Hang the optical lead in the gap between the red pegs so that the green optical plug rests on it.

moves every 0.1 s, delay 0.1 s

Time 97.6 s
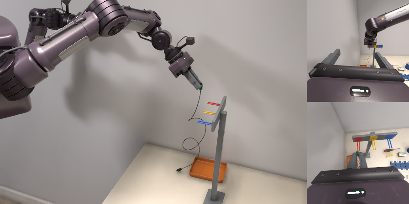C528 R545632525564573475464500407009e470556480 L455591575598507480479517404110e356651588

hold
hold
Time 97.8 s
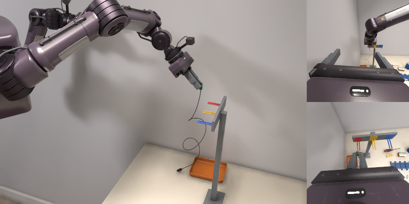C528 R545632525564573475464500407009e470556480 L455591575598507480479517404110e356651588

hold
hold
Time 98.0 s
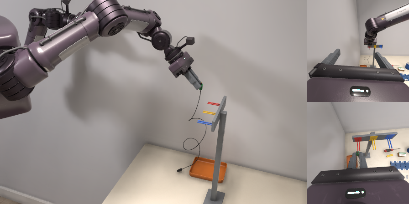C528 R545632525564573475464500407009e470556480 L455591575598507480479517404110e356651588

hold
hold
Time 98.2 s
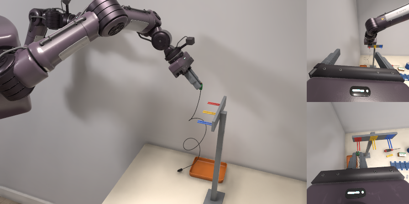C528 R545632525564573475464500407009e470556480 L455591575598507480479517404110e356651588

hold
hold
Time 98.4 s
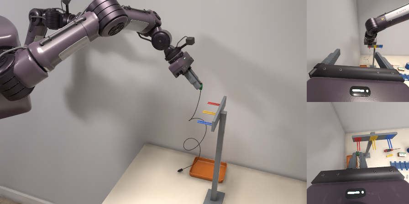C528 R545632525564573475464500407009e470556480 L455591575598507480479517404110e356651588

hold
hold
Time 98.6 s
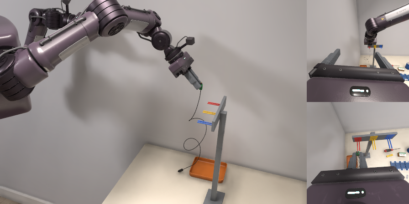C528 R545632525564573475464500407009e470556480 L455591575598507480479517404110e356651588

hold
hold
